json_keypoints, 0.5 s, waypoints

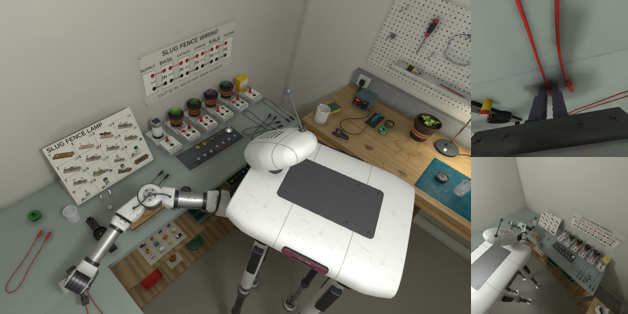R 718 476 866, 52 -17 -84, 30 95 0, 10. Base. Camera 51 642 2166, 24 -61 -76, -88 -46 9
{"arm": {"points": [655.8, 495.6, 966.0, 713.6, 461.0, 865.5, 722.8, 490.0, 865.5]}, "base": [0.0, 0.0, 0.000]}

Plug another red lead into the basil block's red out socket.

{"arm": {"points": [606.5, 501.6, 1140.6, 658.6, 483.3, 1033.6, 668.4, 500.4, 1037.4]}}
